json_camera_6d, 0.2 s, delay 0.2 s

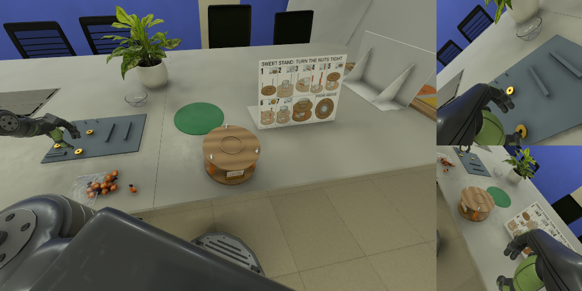R 437 -43 248, 1 66 75, -63 -58 51, 36, tips 15 21 125, 23 72 125, 6 73 125, -10 40 66, -22 39 60. L -578 -17 578, -2 63 78, 26 75 -60, 42, tips 15 -18 124, 24 -75 125, 6 -76 126, -10 -40 66, -21 -39 60. Base. Head 20 50. Camera 509, 0 -64 -77
{"right": {"position": [0.437, -0.043, 0.248], "rotation": [-0.774, 0.481, -0.412, -0.634, -0.580, 0.512], "gripper": 0.036, "thumb": [0.015, 0.021, 0.125], "index": [0.023, 0.072, 0.125], "middle": [0.006, 0.073, 0.125], "ring": [-0.010, 0.040, 0.066], "little": [-0.022, 0.039, 0.060]}, "left": {"position": [-0.578, -0.017, 0.578], "rotation": [0.964, -0.193, 0.181, 0.264, 0.754, -0.602], "gripper": 0.042, "thumb": [0.015, -0.018, 0.124], "index": [0.024, -0.075, 0.125], "middle": [0.006, -0.076, 0.126], "ring": [-0.010, -0.040, 0.066], "little": [-0.021, -0.039, 0.060]}, "base": [0.000, 0.000, 0.000], "head": [0.351, 0.879]}

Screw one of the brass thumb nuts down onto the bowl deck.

{"right": {"position": [0.437, -0.043, 0.248], "rotation": [-0.773, 0.481, -0.412, -0.634, -0.579, 0.512], "gripper": 0.036, "thumb": [0.015, 0.021, 0.125], "index": [0.023, 0.072, 0.125], "middle": [0.006, 0.073, 0.125], "ring": [-0.010, 0.040, 0.065], "little": [-0.021, 0.039, 0.060]}, "left": {"position": [-0.582, 0.012, 0.595], "rotation": [0.962, -0.202, 0.183, 0.272, 0.740, -0.615], "gripper": 0.035, "thumb": [0.015, -0.024, 0.123], "index": [0.023, -0.071, 0.124], "middle": [0.006, -0.072, 0.124], "ring": [-0.010, -0.040, 0.065], "little": [-0.021, -0.039, 0.059]}, "base": [0.000, 0.000, 0.000], "head": [0.351, 0.879]}
